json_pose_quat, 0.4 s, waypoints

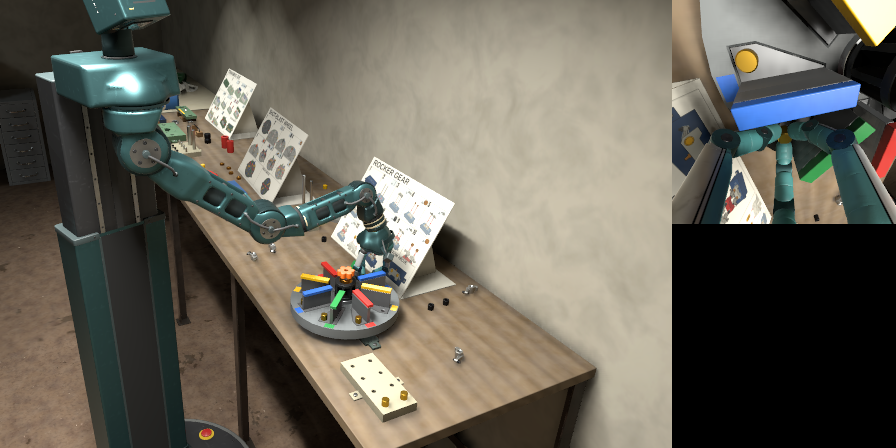R 273 510 65, -19 -9 -98, -82 -54 21, 10, tips 0 -12 151, 12 7 151, -12 7 152. Base. Camera 1187 -569 878, -63 65 -42, 71 70 3
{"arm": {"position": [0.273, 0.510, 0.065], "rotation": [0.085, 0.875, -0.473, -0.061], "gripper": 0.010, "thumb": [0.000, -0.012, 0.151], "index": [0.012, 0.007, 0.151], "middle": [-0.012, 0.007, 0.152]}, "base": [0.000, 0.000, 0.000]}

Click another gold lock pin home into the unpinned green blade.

{"arm": {"position": [0.274, 0.510, 0.081], "rotation": [0.093, 0.876, -0.469, -0.060], "gripper": 0.015, "thumb": [0.000, -0.016, 0.151], "index": [0.014, 0.009, 0.152], "middle": [-0.014, 0.009, 0.152]}}
